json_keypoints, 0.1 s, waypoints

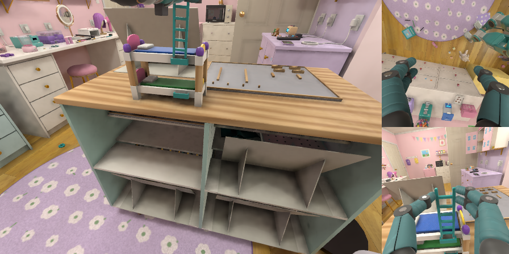R 526 -395 1092, 51 -86 -2, -86 -51 -7, 34, tips 0 -26 146, 12 25 146, -12 25 147. L 300 389 1097, 0 0 -100, -76 -65 0, 112, tips 0 66 145, 12 -64 147, -12 -64 147. Base. Head -46 35. Camera 170 -63 1058, 57 -59 -57, -72 -70 0
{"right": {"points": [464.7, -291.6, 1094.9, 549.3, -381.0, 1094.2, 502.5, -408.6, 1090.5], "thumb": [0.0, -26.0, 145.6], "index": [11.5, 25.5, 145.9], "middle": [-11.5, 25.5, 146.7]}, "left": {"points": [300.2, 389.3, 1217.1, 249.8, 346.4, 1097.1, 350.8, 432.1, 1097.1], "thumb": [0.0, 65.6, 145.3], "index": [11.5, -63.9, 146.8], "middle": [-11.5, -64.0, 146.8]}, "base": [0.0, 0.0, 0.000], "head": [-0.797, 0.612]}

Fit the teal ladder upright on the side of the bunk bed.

{"right": {"points": [464.7, -291.8, 1093.7, 543.0, -385.0, 1092.2, 508.3, -405.3, 1089.5], "thumb": [0.0, -8.2, 139.3], "index": [11.5, 11.3, 141.5], "middle": [-11.5, 11.7, 142.8]}, "left": {"points": [300.2, 388.7, 1217.6, 249.7, 345.7, 1097.6, 350.8, 431.5, 1097.5], "index": [11.5, -64.7, 146.7], "middle": [-11.5, -64.8, 146.6]}, "base": [-0.2, 0.5, 0.000]}
